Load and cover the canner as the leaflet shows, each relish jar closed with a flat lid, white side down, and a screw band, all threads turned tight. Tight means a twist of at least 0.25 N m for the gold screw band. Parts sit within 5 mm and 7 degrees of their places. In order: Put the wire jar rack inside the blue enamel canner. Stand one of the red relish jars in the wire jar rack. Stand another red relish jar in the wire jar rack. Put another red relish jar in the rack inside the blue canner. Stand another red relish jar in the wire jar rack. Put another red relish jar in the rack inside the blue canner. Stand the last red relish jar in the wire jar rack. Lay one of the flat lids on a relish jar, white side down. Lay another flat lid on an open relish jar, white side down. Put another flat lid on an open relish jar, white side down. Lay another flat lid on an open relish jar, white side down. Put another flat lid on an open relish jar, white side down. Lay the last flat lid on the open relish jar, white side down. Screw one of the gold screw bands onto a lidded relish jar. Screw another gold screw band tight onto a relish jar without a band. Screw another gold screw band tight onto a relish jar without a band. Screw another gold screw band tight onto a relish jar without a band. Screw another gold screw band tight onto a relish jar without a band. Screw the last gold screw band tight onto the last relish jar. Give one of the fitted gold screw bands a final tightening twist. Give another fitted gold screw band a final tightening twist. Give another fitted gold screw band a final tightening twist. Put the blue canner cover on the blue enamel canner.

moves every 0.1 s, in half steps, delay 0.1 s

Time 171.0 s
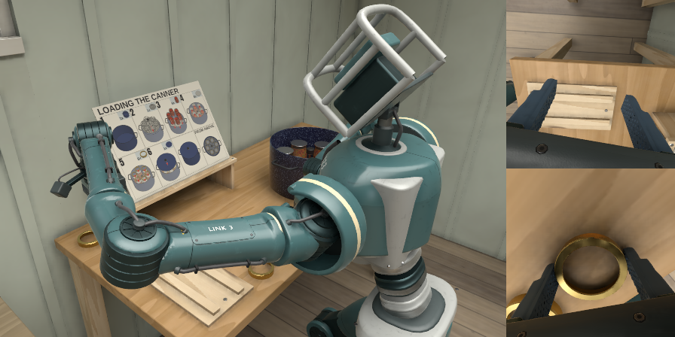C526 R546689523500600500594500534073e600607568 L422630432500600500434500575074e456590367

R496434520500498500500e524462497
R493414533e537454496
R489402545500498500500e543456492
R488398555500496500500
R488400559500496500500
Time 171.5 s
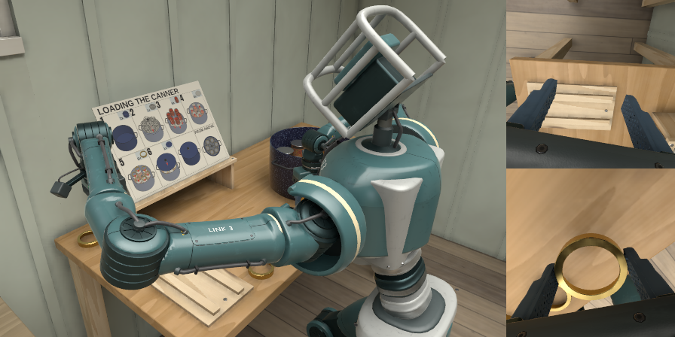C526 R544665533499600500593501536073e611597567 L422630431500600500434500575074e456590367

R488400561500496498500
R485400565500496498500
R485408569500496500500
R484434579500496500500e500480496
R481462590500494498500e492484499
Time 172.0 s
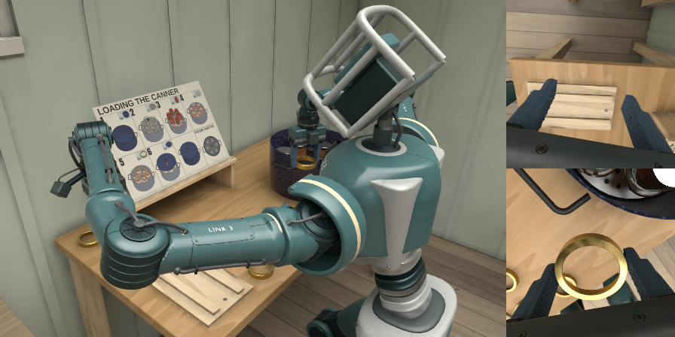C526 R540640552500600499592501540073e615591565 L422630431500600500434500575074e456590367

R477484604502494498500
R476496614502494500500
R474500618502492500500
R474502618502492500500
R476502616502494500500
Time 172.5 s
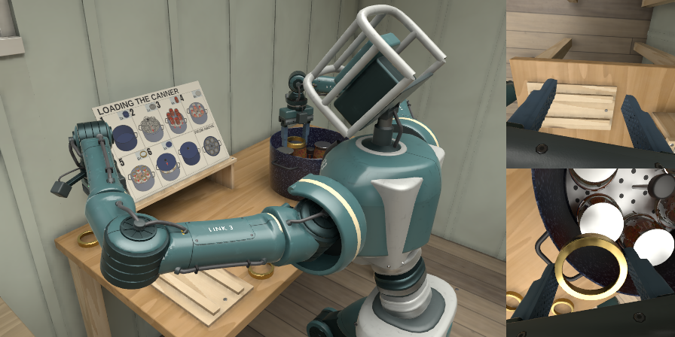C526 R535638579500600499589500546073e609590566 L422630432500600500434500575074e456590367

R478506614502494500500
R480518592502494500500e447502503
R485530567504496500500e460504502
R492538541504498500500
R496542520
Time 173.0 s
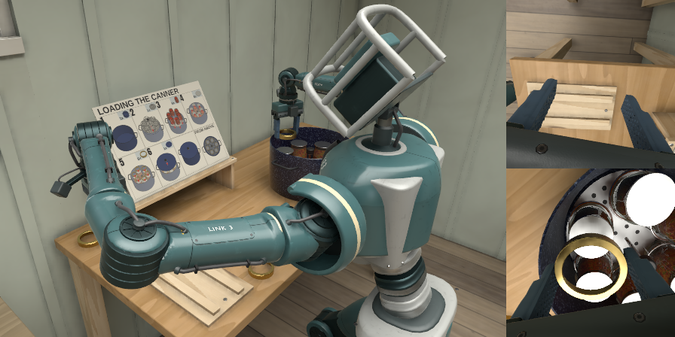C526 R530643605500600500586500550073e595592567 L422630431500600500434500575074e456590367

R497528506
hold
hold
hold
R500514500
R500530498
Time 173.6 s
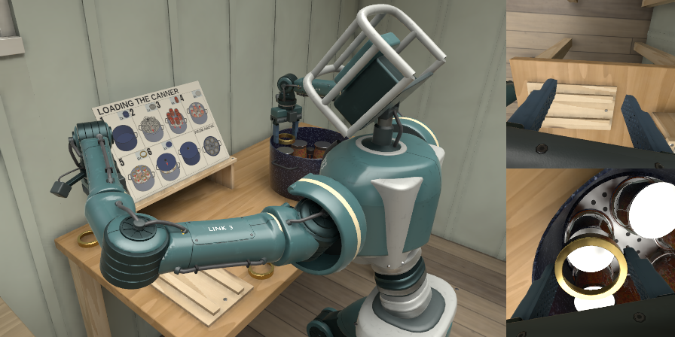C526 R530647605500600500586500550073e595593567 L422630431500600500434500575074e456590367

R502536498
R500534500
R500528500
R500522500
R500516500
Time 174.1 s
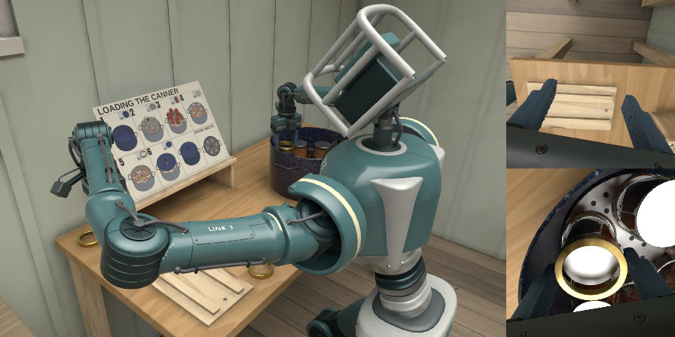C526 R530655605500600500586500550073e595596568 L422630431500600500434500575074e456590367

R500516500
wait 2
R498502498
hold
R500502500500502500500
R500506500500522500500
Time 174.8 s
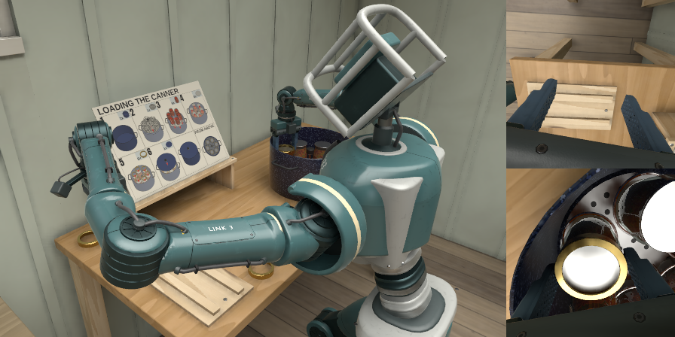C526 R530658605500600500587500550073e595597568 L422630431500600500434500575074e456590367

R500510500500548500500
R500510500500576500500
R500510500500596500500e498496500
R500510500500604500500e498494500
R498510500500606500500e498498500
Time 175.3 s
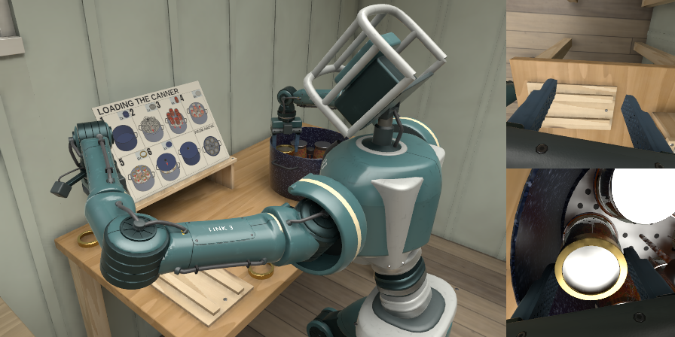C526 R530658605500600500600500499073e595597568 L422630431500600500434500575074e456590367

R498510500502606500500e500498500
R500510500502606500500e502500500
R500510500500604500500e498496500
R500510502500604500500
R500510502502606500500
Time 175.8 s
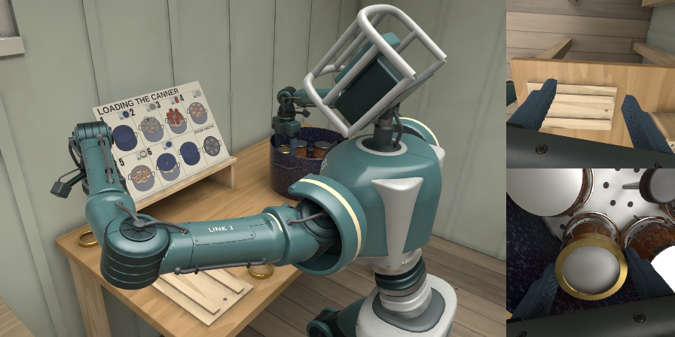C526 R530658605500600500553500415073e594596568 L422630431500600500434500575074e456590367

R502510502502604500500
R502510502500604500500
R502510502502606498500
R502510502502606498500
R502510504500606498500e498496498
